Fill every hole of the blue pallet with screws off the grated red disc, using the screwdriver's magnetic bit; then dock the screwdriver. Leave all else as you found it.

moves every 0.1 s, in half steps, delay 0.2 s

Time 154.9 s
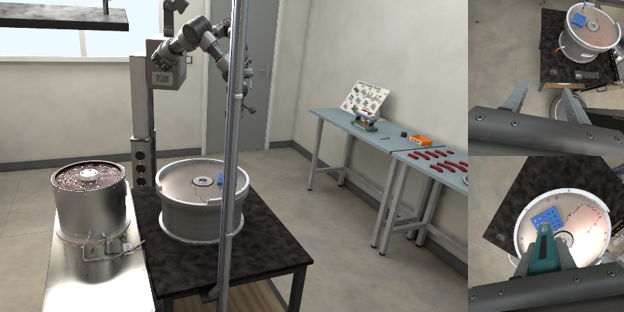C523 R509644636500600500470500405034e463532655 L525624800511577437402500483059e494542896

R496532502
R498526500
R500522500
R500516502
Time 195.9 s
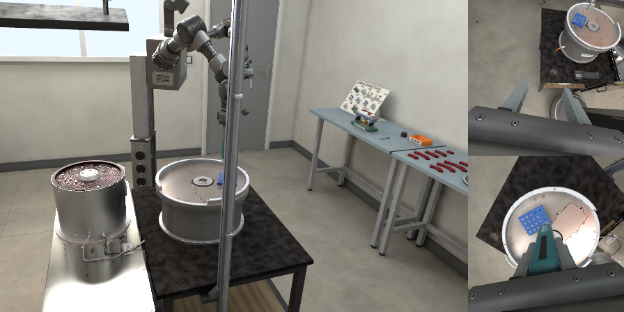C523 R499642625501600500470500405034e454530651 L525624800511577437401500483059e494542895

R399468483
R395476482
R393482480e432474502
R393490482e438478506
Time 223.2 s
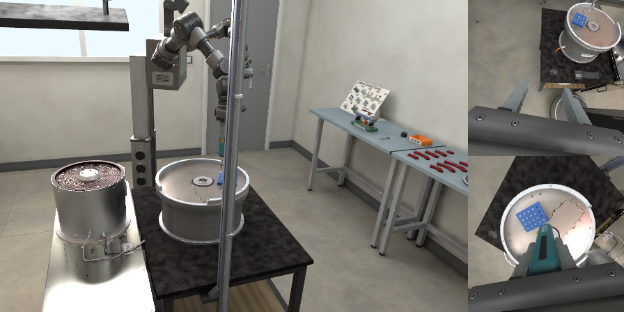C523 R499641625499600500470500405034e455530652 L525624800511577437402500483059e494542895

hold
hold
R498496502
hold
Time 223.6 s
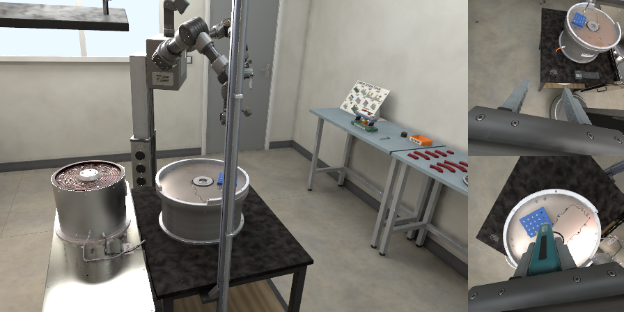C523 R504644626500600500470500405034e459533652 L525624799511577437402500483059e494542895

hold
R502496502
hold
hold
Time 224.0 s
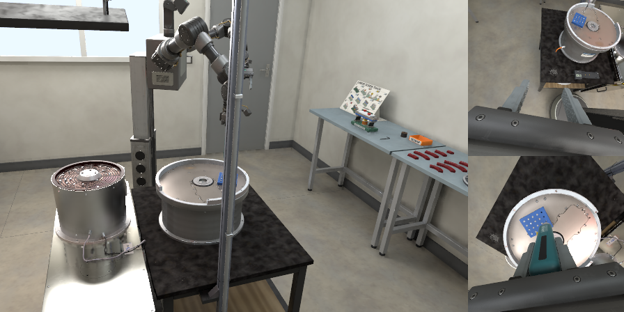C523 R504644626500600500470500405034e459533652 L525624800511577437402500483059e493542895

R500498500
hold
hold
hold
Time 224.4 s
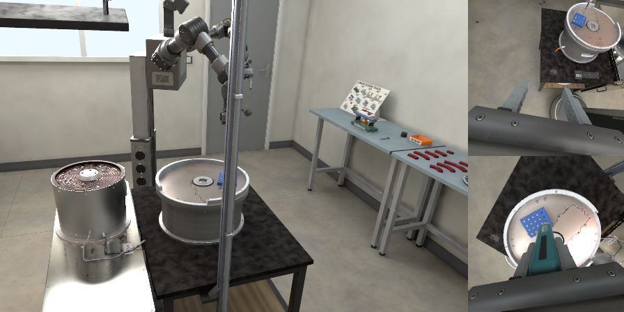C523 R504644626500600500470500405034e459533652 L525624800511577437402500483059e493542895

R496514502
R494530502
R494532502
R498526500
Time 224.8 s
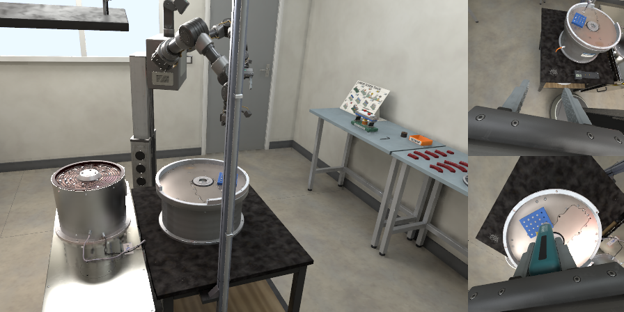C523 R503647626500600499470500405034e459534652 L525624800511577437402500483059e494542895

R500522500
R500516502
R498512502
R498510500
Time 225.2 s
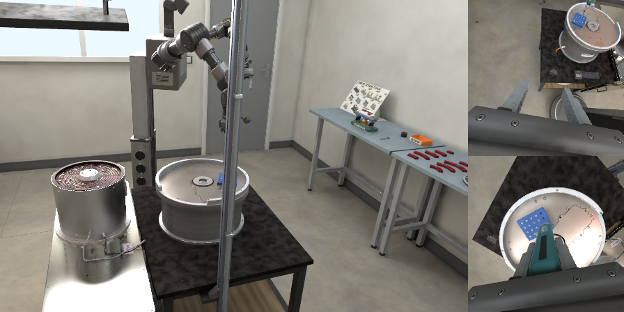C523 R503653626500600500470500405034e461538650 L525624799511577437402500483059e493542895

R500506496
R500500492
R500498488
R502498486500500500500
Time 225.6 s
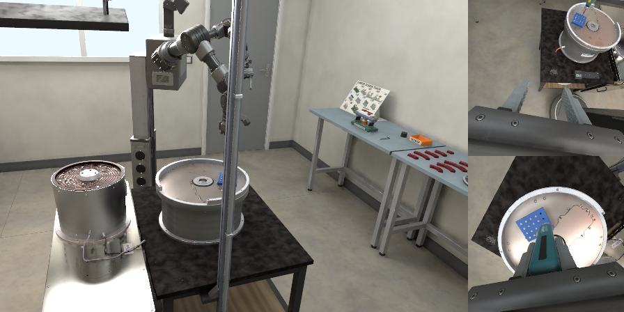C523 R503655625500600500470500405034e461540650 L525624800511577437402500483059e493542895

R502490488
R500480492
R488464494
R474450493
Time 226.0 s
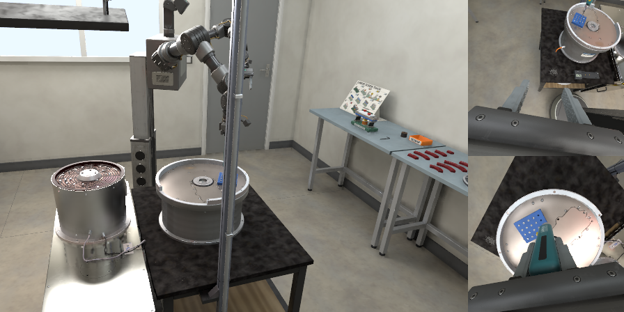C523 R504654623500600500470500405034e461541649 L525624799511577437402500483059e493542895

R449440486e454450500
R425436479e436444498
R409442475e424448495
R401452473e422456495
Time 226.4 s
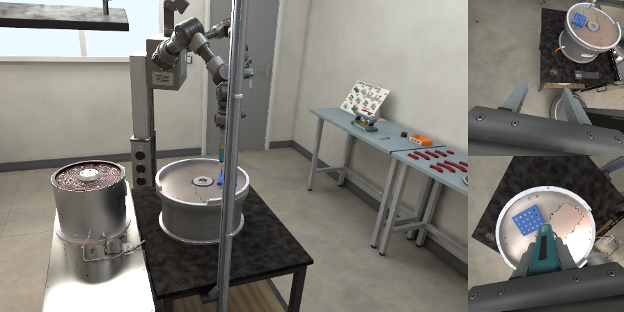C523 R496643620500600500470500405034e455534649 L525624800511577437402500483059e494542895

R397462469e426464497
R397468469e428470498
R395476470e432476500
R393484470e436482500
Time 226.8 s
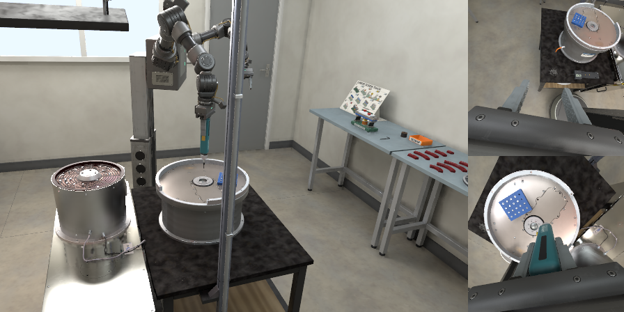C523 R475634613501600500470500405034e437524648 L525624800511577437401500483059e493542896

R393492470e440488500
R393496470e446492500
R393498470e450494500
R393498470e452496500
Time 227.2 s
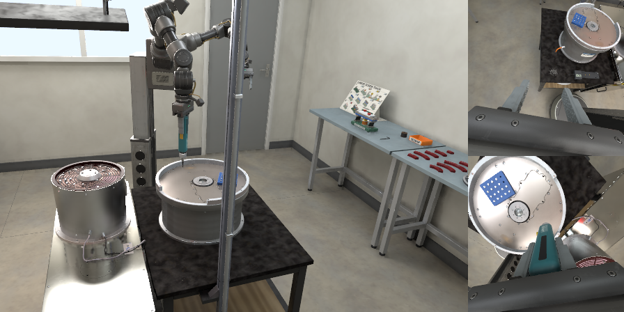C523 R452631606500600500470500405034e423520647 L525624800511577437402500483059e493542896

R395498470e454500500
R395496470e456504499
R393496470e458506499
R393496468e460510497
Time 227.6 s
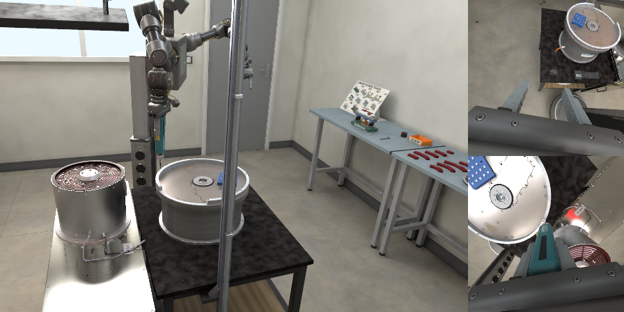C523 R429632599500600500470500405034e411519647 L525624800511577437402500483059e494542895

R393498470e462514495
R393498470
R393498470
R395498470
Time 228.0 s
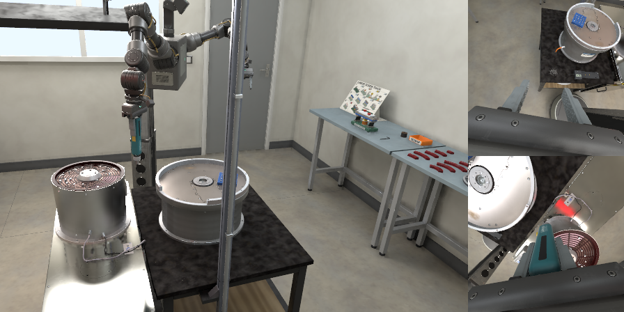C523 R405631592500600500470501405034e402521647 L525624800511577437402500483059e494542896

R393498470
R391496470
R393498470
R393498468
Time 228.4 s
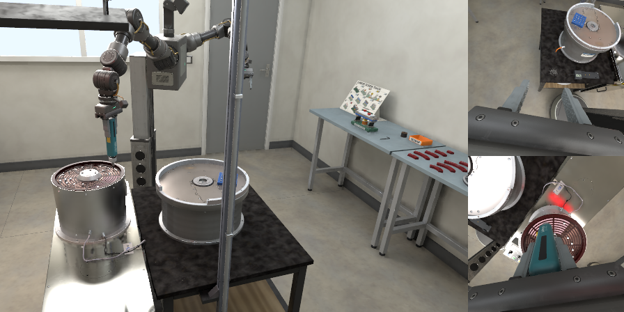C523 R382631585501600500470501405034e393527645 L525624800511577437402500483059e493542896

R395498468
R397498469
R419506477
R443514484
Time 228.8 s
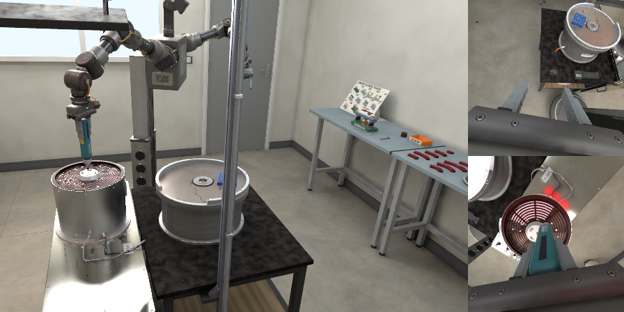C523 R359631578501600500470501405034e383538642 L525624800511577437402500483059e493542896

R472512493
hold
R502496502
hold
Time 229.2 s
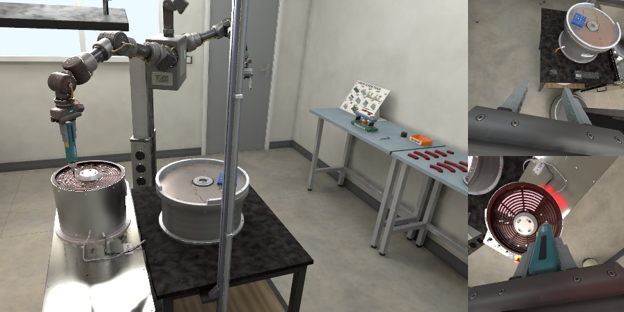C523 R349634574500600500470500405034e377549641 L524623799511577437402500483059e493542896

R500498502
R498512500
R498526500
R500530500
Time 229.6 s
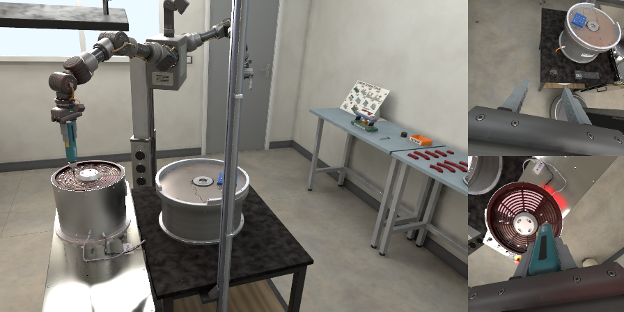C523 R349634575500600500470500405034e377549641 L525624800511577437402500483059e493542896

R500524500
R500516500
R498508502
R500498504
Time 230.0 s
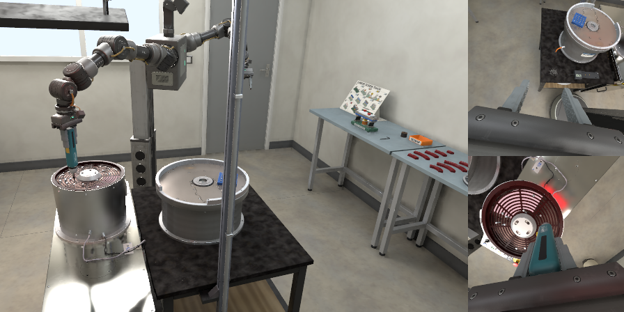C523 R349641574500600500470500405034e376553640 L525624799511577437402500483059e493542895

R500486502
R500466502
R506450504
R536448513
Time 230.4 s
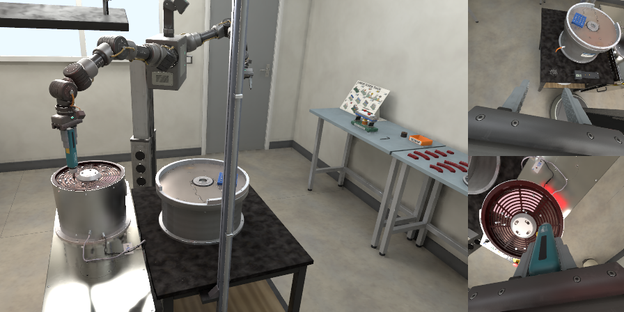C523 R349640574500600500470500405034e376553640 L525624800511577437402500483059e493542895

R573456524
R595472533
R605488534
R609498534
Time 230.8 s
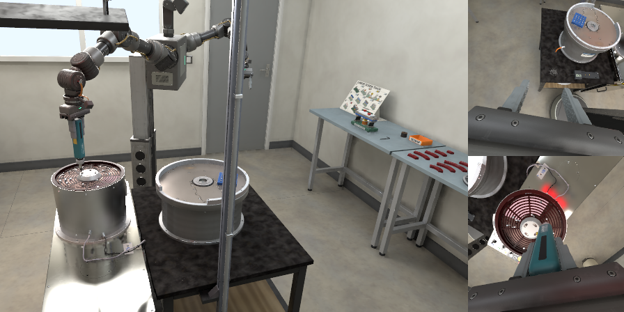C523 R359630577500600500470499405034e380541642 L524623799511577437402500483059e494542895

R605500532
R605498532
R603496535
R603496535
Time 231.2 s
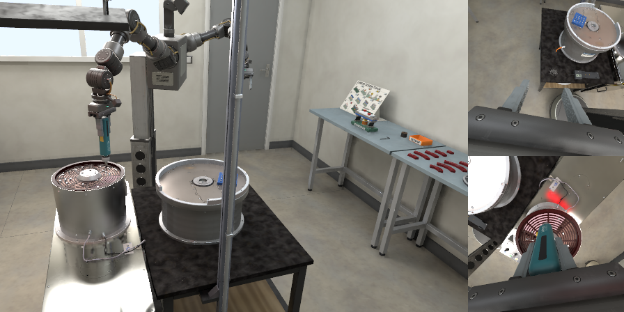C523 R382630585499600500470499405034e389528645 L525624799511577437402500483059e493542895

R605498534
R607498534e542480505
R603498533
R605498532
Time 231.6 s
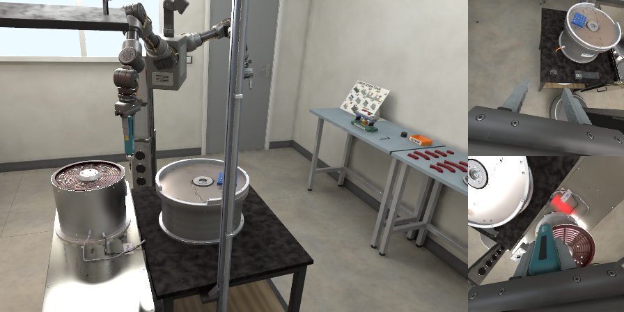C523 R405630592500600500470500405034e397522647 L525624800511577437402500483059e493542895

R603496533
R605496532
R603498535
R605498534e552500496
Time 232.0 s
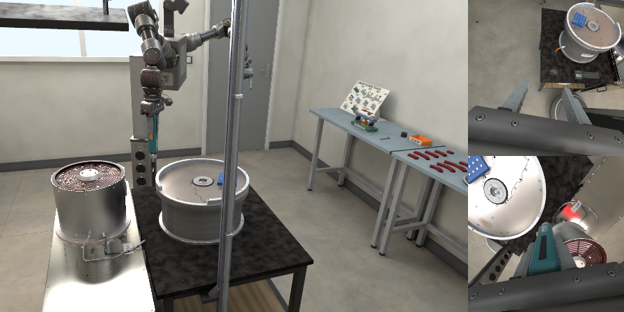C523 R427630599500600500470500405034e406519648 L525624799511577437402500483059e493542895

R605498532e556502498
R605498534e556506498
R603498535e556508498
R603498533
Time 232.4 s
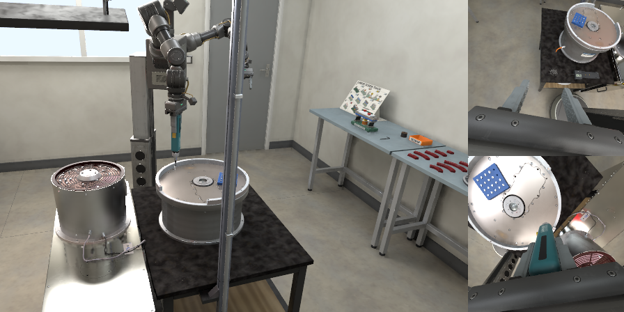C523 R450630607500600500470500405034e417519647 L525624800511577437402500483059e493542895

R603500533
R603506533
R601512533e574520505
R603520533e580524509
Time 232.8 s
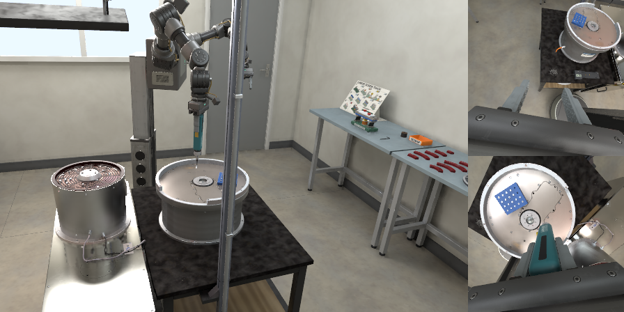C523 R473631614500600500470500405034e430522647 L525624800511577437402500483059e494542895

R601526533e582530511
R599532533
R593534529
R571536522
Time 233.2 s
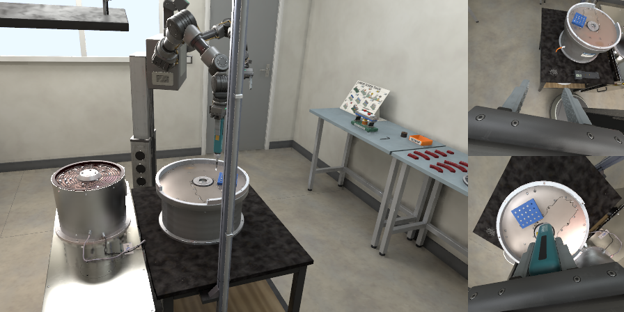C523 R495636621499600500470500405034e447527649 L525624800511577437402500483059e494542895

R547532514
R522518507
R504504502
hold
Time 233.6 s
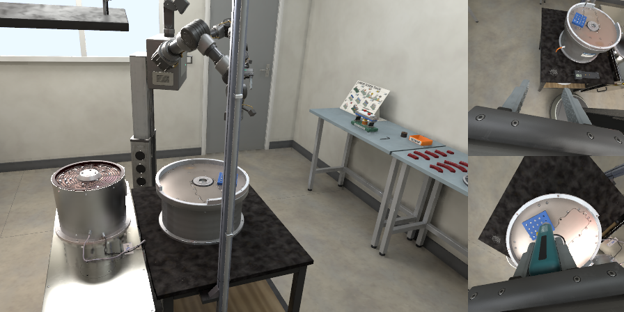C523 R509644626500600500470500405034e461535652 L525624800511577437402500483059e494542895

hold
hold
hold
R498514500
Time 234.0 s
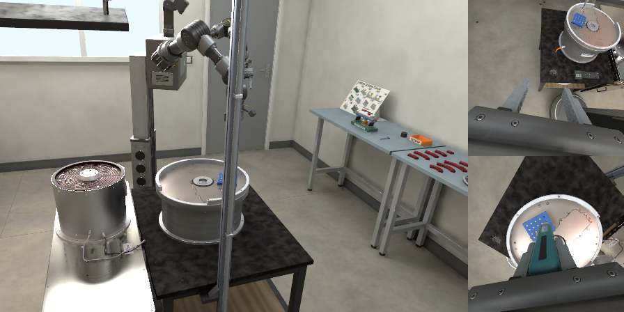C523 R509644626500600500470500405034e461536652 L525624800511577437402500483059e494542895

R494528502
R494532500
R498526500
R498520500
